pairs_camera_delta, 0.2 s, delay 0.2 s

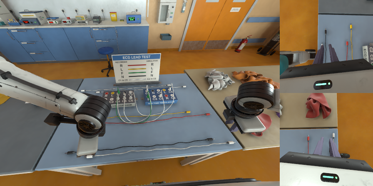R 425 153 433, 44 57 69, -5 79 -61, 24. L -221 206 381, -45 63 64, -21 -77 61, 21. Base. Head -4 46. Camera 536, 0 -70 -72

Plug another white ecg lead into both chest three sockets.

R: position x=+37 y=+58 z=+5 rotation rx=-5.5 ry=+4.8 rz=-13.0 | L: position x=-7 y=+51 z=+13 rotation rx=-7.2 ry=-4.3 rz=+12.0
